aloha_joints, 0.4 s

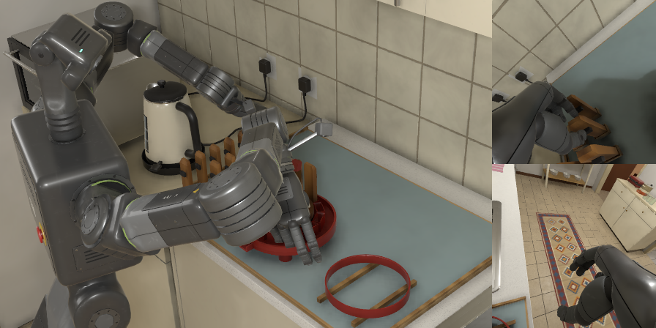R joints 142 53 -127 128 -80 115 -1, 329 -342 276, 26 -11 -96, -39 -92 0, 59, tips 15 10 125, 23 84 125, 6 83 126, -10 40 66, -22 39 59. L joints 114 51 -125 116 57 -65 90, 485 249 132, 0 0 -100, -96 -27 0, 12, tips 15 -27 125, 15 -66 126, 6 -43 74, -10 -40 66, -21 -39 59. Torso joints 379. Base. Camera -188 -1380 1186, 31 79 -53, 91 -40 -7
[1.994, 0.893, -2.177, 2.019, 1.003, -1.128, 1.575, 0.13, 0.015, -0.027, 0.125, 0.015, -0.066, 0.126, 0.006, -0.043, 0.074, -0.010, -0.040, 0.066, -0.021, -0.039, 0.059, 2.476, 0.924, -2.220, 2.229, -1.401, 2.008, -0.025, 0.61, 0.015, 0.010, 0.125, 0.023, 0.084, 0.125, 0.006, 0.083, 0.126, -0.010, 0.040, 0.066, -0.022, 0.039, 0.059, 0.379, 0.000, 0.000, 0.000]

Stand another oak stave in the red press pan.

[1.968, 0.900, -2.158, 2.019, 0.986, -1.136, 1.576, 0.13, 0.015, -0.027, 0.125, 0.015, -0.066, 0.126, 0.006, -0.044, 0.075, -0.010, -0.040, 0.065, -0.022, -0.039, 0.059, 2.477, 0.923, -2.219, 2.228, -1.399, 2.010, -0.027, 0.61, 0.015, 0.010, 0.125, 0.023, 0.084, 0.125, 0.006, 0.083, 0.126, -0.010, 0.040, 0.066, -0.021, 0.039, 0.059, 0.379, 0.000, 0.000, 0.000]
